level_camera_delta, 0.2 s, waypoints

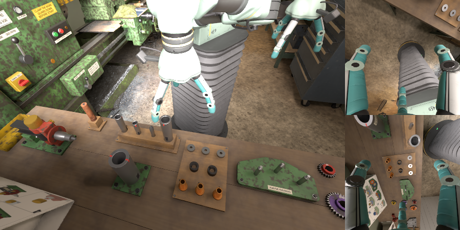R -1 297 310, 0 100 0, 79 0 62, 142, tips 0 -82 147, 71 41 147, -71 41 147. L 372 283 541, 0 100 0, -79 0 -62, 142, tips 0 82 147, 71 -41 147, -71 -41 147. Base. Camera 641, -6 75 66, 100 8 0

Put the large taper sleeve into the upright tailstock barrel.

R493505508500508500500t500502500i498499500m502499500 L498499501500500500500 B501500500
